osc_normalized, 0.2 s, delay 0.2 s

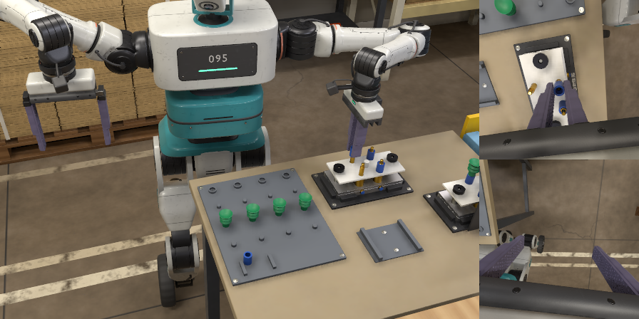R 370 -348 256, 0 0 -100, 0 -100 0, 128. L 308 337 100, 0 0 -100, -99 -10 0, 19. Base. Camera 1365 -159 991, -76 14 -64, 17 99 1

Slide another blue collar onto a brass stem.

[0.000, 0.000, 0.000, 0.000, 0.000, 0.000, -1.00, 0.000, 0.000, -0.028, 0.000, 0.000, 0.000, 1.00, 0.000, 0.000, 0.000]
